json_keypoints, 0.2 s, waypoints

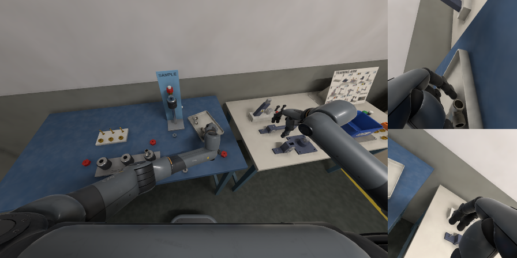R 503 -401 226, 1 0 -100, 100 0 1, 69, tips 17 4 124, 27 90 124, 6 89 124, -13 40 66. L 622 -81 23, 44 42 -79, -79 61 -11, 35, tips 16 -11 123, 27 -81 125, 6 -44 75, -13 -40 66. Base. Head 0 52. Camera 125 0 697, 62 0 -79, 0 -100 0
{"right": {"points": [502.0, -400.7, 345.5, 458.1, -401.0, 225.3, 547.2, -400.9, 225.8], "thumb": [16.6, 3.9, 123.7], "index": [27.5, 89.7, 124.5], "middle": [5.6, 89.3, 124.3], "ring": [-13.1, 40.0, 66.3]}, "left": {"points": [569.9, -131.9, 118.6, 600.8, -64.8, 20.2, 643.8, -97.9, 26.3], "thumb": [16.5, -11.4, 123.4], "index": [26.7, -81.1, 125.1], "middle": [5.6, -43.9, 74.7], "ring": [-13.1, -40.1, 66.3]}, "base": [0.0, 0.0, 0.000], "head": [0.000, 0.907]}

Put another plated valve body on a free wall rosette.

{"right": {"points": [502.1, -400.7, 345.5, 458.3, -400.9, 225.3, 547.2, -400.9, 225.8], "thumb": [16.5, 3.7, 123.8], "index": [27.0, 89.6, 125.4], "ring": [-13.3, 39.9, 66.5]}, "left": {"points": [570.0, -131.0, 116.5, 606.1, -67.9, 18.7, 638.8, -93.1, 23.4], "thumb": [16.5, -22.4, 123.4], "index": [25.7, -70.1, 125.1], "middle": [5.6, -43.9, 74.9], "ring": [-13.3, -40.1, 66.4]}}
